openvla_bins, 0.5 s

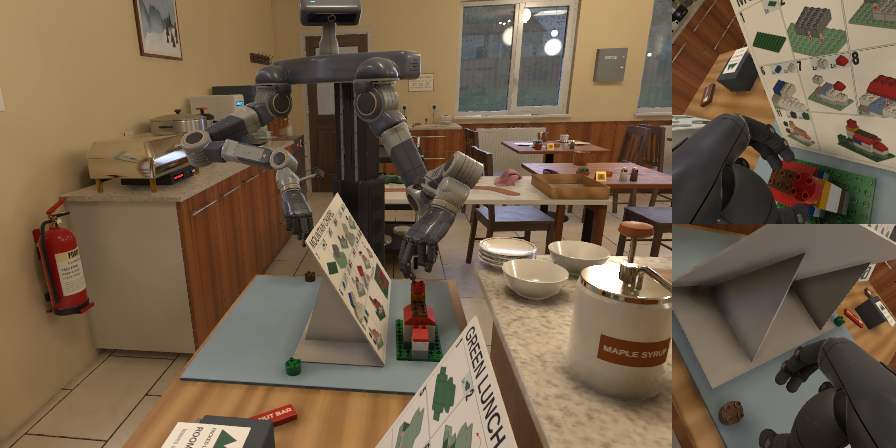R -94 44 1297, 1 96 28, 38 26 -89, 46, tips 15 16 124, 23 77 125, 6 77 125, -10 40 66, -21 39 60. L 182 101 985, 2 96 29, 79 -19 58, 42, tips 15 -18 124, 24 -75 126, 7 -75 125, -10 -40 66, -22 -40 59. Base. Camera 548, -3 -96 -29

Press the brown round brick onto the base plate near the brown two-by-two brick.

142 185 145 129 80 113 122 128 128 128 128 128 128 128 128 128 128 128 128 128 128 128 128 128 128 128 128 128 111 128 128 128 128 128 128 128 128 128 128 128 128 128 128 128 128 128 128
